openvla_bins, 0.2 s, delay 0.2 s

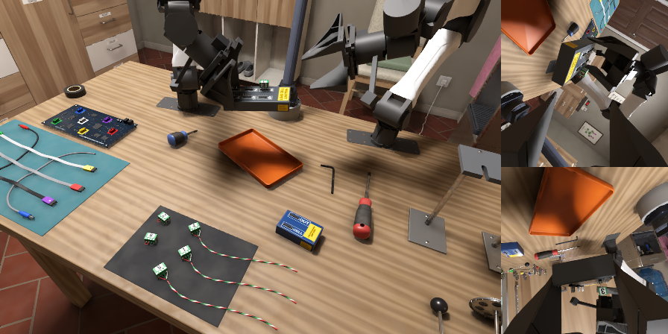R -41 -162 677, 75 54 39, 14 -70 70, 70. L 130 -201 615, -90 3 43, -38 -55 -74, 75. Camera 481, 5 -75 -67

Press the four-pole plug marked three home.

126 126 133 129 136 127 202 124 131 130 122 122 137 255
